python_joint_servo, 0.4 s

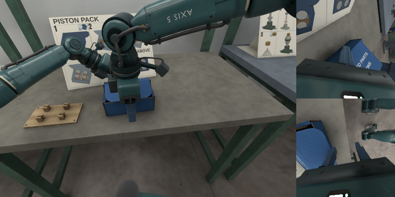R joints 126 11 -115 98 -56 72 -20, 400 3 911, 0 0 -100, -100 -7 0, 58. L joints 81 24 -74 62 114 -65 -2, 611 26 889, 9 -74 -66, -56 -59 58, 0. Torso joints 255. Base. Head -7 40. Camera 113 -11 1192, 76 -10 -65, -13 -99 0
right.servo_j([2.194, 0.187, -2.000, 1.712, -0.969, 1.249, -0.355])
right.gripper.move(0.058)
left.servo_j([1.421, 0.421, -1.286, 1.079, 1.989, -1.138, -0.041])
left.gripper.move(0.000)
torso.move(0.255)
base.move(0.000, 0.000, 0.000)
head.move(-0.126, 0.703)

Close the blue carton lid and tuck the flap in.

right.servo_j([2.157, 0.168, -2.005, 1.610, -0.979, 1.279, -0.416])
left.servo_j([1.422, 0.421, -1.285, 1.080, 1.991, -1.141, -0.041])
left.gripper.move(0.002)
head.move(-0.125, 0.703)
